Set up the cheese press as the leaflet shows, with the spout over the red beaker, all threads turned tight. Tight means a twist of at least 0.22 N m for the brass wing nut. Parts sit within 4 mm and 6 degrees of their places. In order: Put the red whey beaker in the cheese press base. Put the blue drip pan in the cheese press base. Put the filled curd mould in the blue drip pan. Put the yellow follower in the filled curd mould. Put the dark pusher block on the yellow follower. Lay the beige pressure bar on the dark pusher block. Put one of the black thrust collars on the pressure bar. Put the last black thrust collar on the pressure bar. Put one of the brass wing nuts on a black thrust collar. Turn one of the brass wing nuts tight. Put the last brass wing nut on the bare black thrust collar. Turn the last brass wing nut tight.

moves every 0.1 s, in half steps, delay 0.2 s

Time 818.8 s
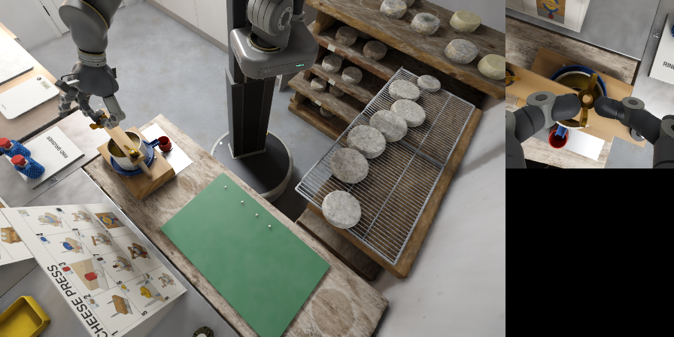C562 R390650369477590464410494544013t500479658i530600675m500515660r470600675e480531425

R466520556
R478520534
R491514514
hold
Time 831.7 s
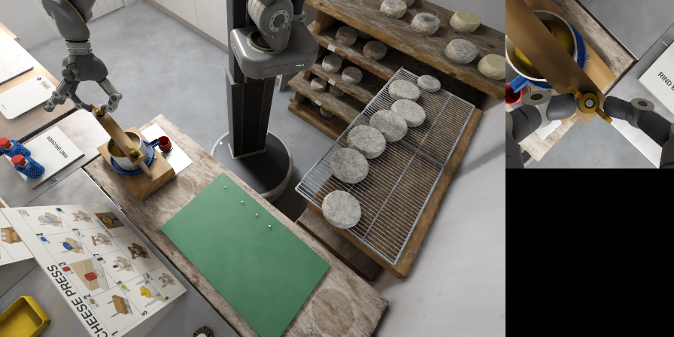C562 R380661384492590457400494507026t500475658i530624657m500524660r470625657e462539431

R500500500500536500500
R500500500500536500500
R500500500500538500500
R502500500502538500500
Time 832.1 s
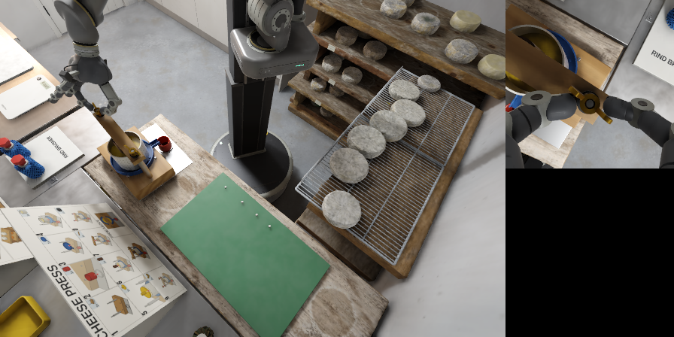C562 R380661384481590462406495534026t500475658i530624657m500524660r470625657e468536428

R500500498502536500500
R500500498500538500500t500500499
R500498500500538500500
R500498500500538500500
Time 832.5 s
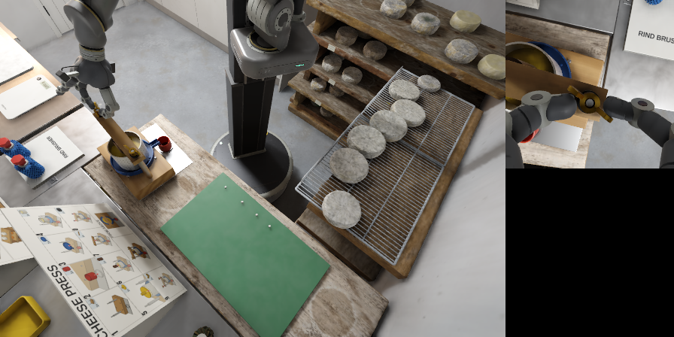C562 R380661384472590468418495557026t500475658i530624657m500524660r470625657e472535424

R500500498502538500500
R500500498502536500500t500501500
R502500498500536500500
R502502500500538500500
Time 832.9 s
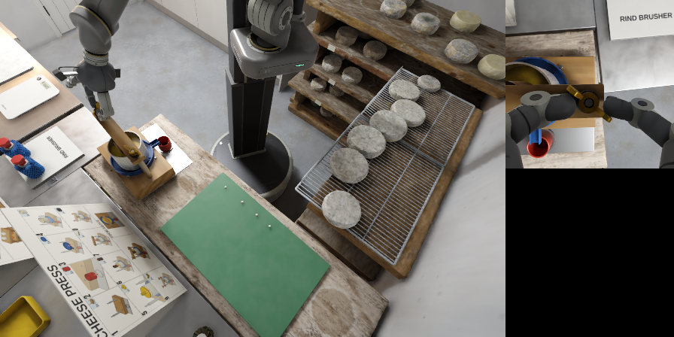C562 R379661384464590477438495578026t500474657i530624657m500524660r470625657e479535416

R500502500502538500500t500501501
R500502498502538500500
R500500498500538500500m500499499
R500500500500538500500
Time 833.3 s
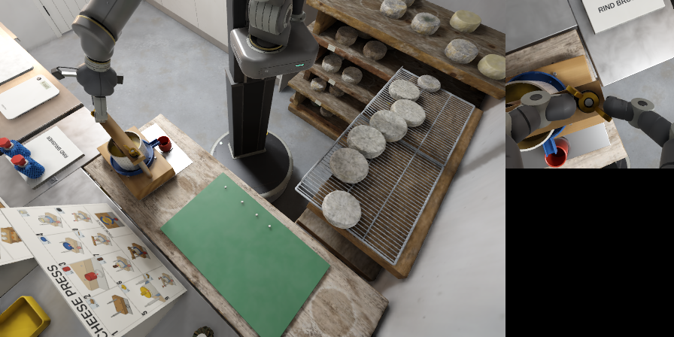C562 R380661384459590490466495594026t500475658i530624657m500524661r470625657e488540401

R500500500502538500500
R500500498502538500500
R500502498502538500500
R500502500500536500500t500500499
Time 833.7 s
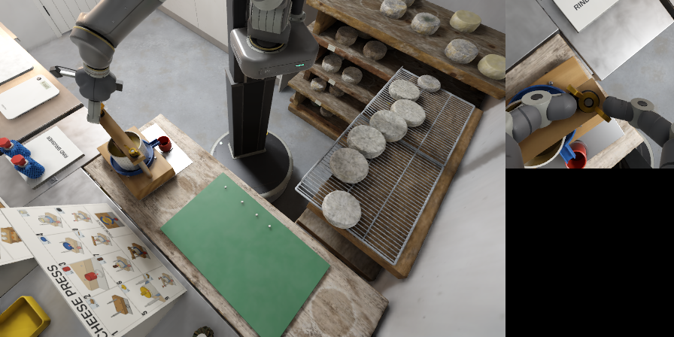C562 R380661384457590500491495599025t500475658i530624657m500523660r470625657e493547391

R500502500500526500500
R500500500500516500500
hold
R500500500502502500500
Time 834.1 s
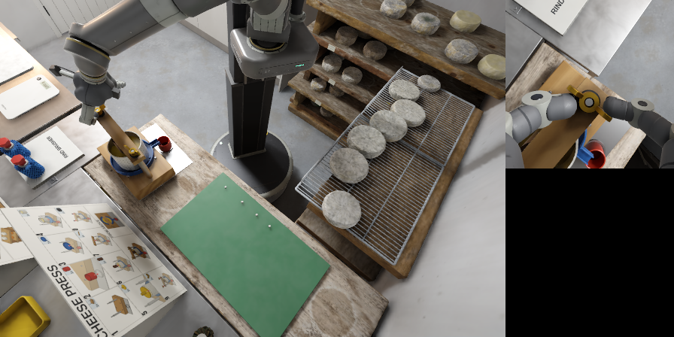C562 R380661384459590512518495598026t500475658i530624657m500524660r470625657e498557380

hold
R500500500500500500500
R500500500500502500500
R502500500500516500500
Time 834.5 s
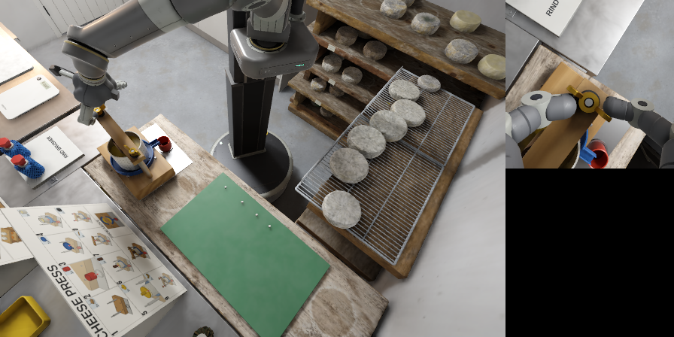C562 R380661384459590513520494598026t500474658i530624657m500524660r470625657e498558379

R502500500500530500500
R502500498500538500500
R500500498500538500500
R500500500500538498500
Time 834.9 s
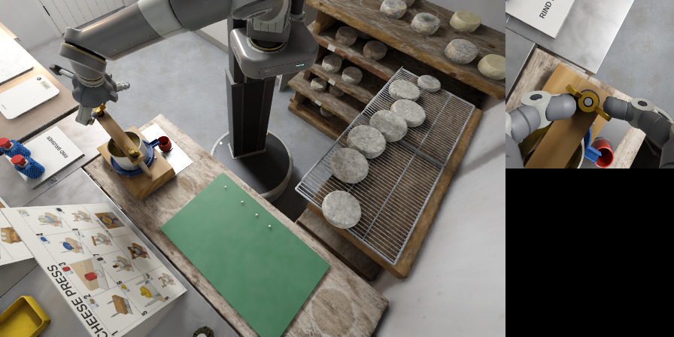C562 R380661385462590519534495594026t500474658i530624657m500524660r470625657e499565374

R500500500500538498500t500500501
R500500500500538500500
R500500500500538500500
R500502500500538500500
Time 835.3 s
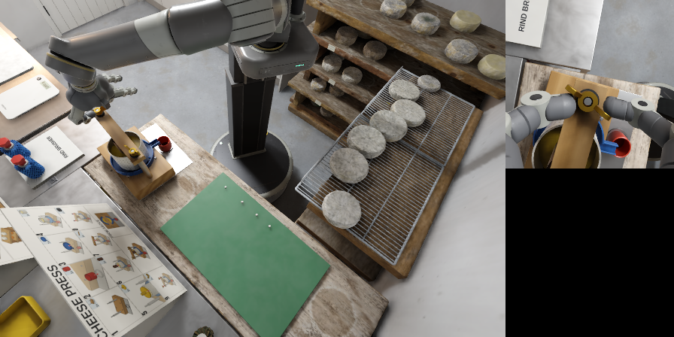C562 R380661385470591529560494580026t500474658i530624657m500524660r470625657e497575369

R498502500500536500500t500501500m500499500
R500500502500538500500
R500500502500538500500
R500502502500538498500
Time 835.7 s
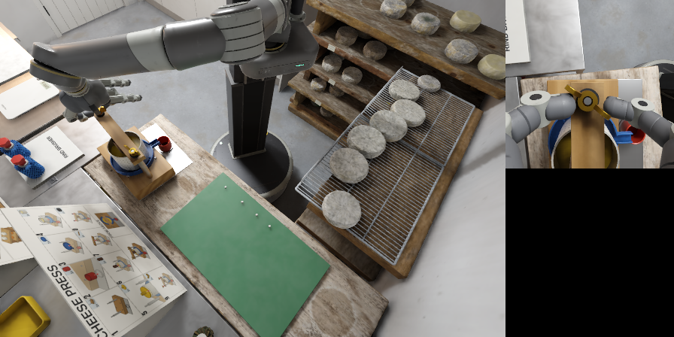C562 R380661384479591537580495560027t500474658i530624657m500524660r470625657e491583368

R500502502500538498500
R499502504500538500500t500502500m500498499
R499500504500538500500t500502499
R499500504500528500500t500503499m500498498
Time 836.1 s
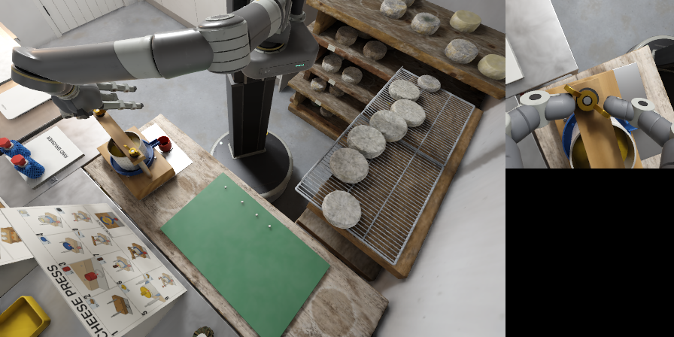C562 R380661384490591541594494534028t500473658i530624657m500524661r470625657e484588368

R499502504500518500500
R501500504500516500500m500497498
R502498500500498500500
Rm500496498
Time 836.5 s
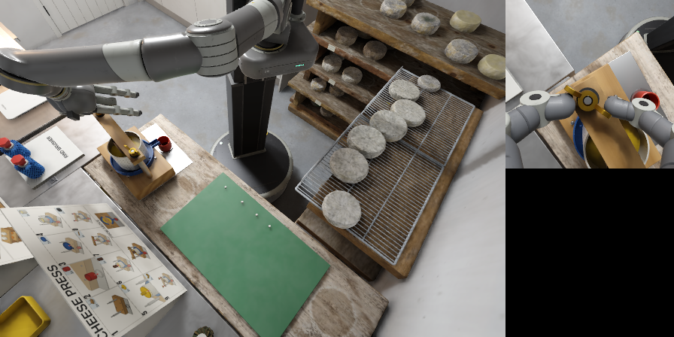C562 R380661384497591542598495518028t500473658i530624657m500525661r470625657e480590369

Rt500503500
hold
hold
R501500504500516500500m500496498
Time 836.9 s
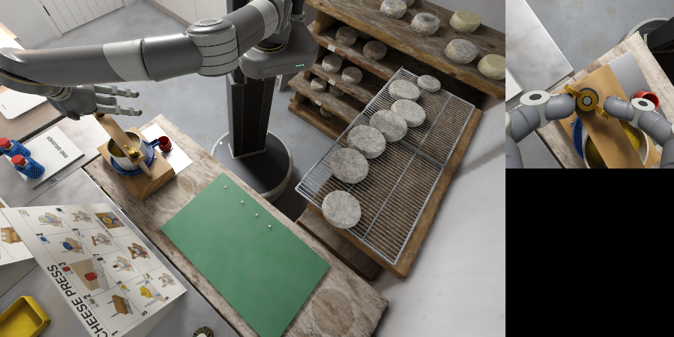C562 R380661384497591542598495520027t500473658i530624657m500524660r470625657e480590369

R501502506500532500500
R498502508500540500500t500504499
R501502506500540500500
R503502507500532498500t500504499m500495497
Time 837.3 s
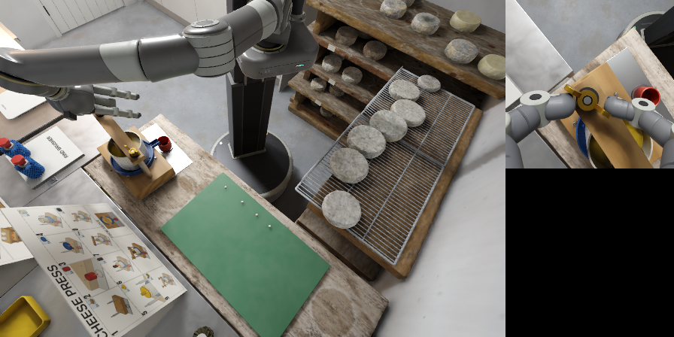C562 R380661384501591542599495509028t500474658i530624657m500525661r470625657e477591370

R503502507500522498500
R503500507500518500500t500502500m500496498
R502498500500496500500t500502499i500498502m500494497r500498502
Rt500504498i500493506m500492496r500493506
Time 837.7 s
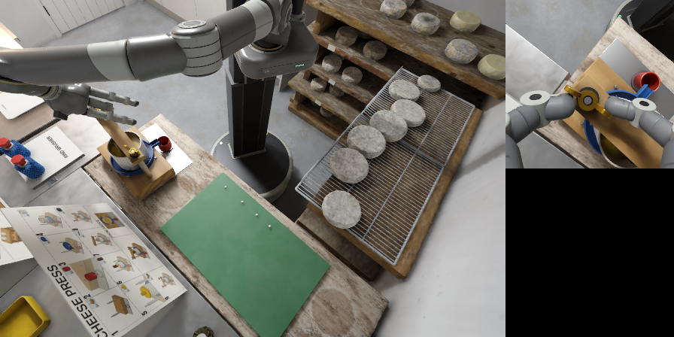C562 R380661384510591541599494489028t500474658i530624657m500525661r470625657e471593373

Rm500491496r500493506
Ri500492506m500493497r500492506
Ri500492506r500492506
R502496500500492500500t500503499i500492506m500494497r500492506
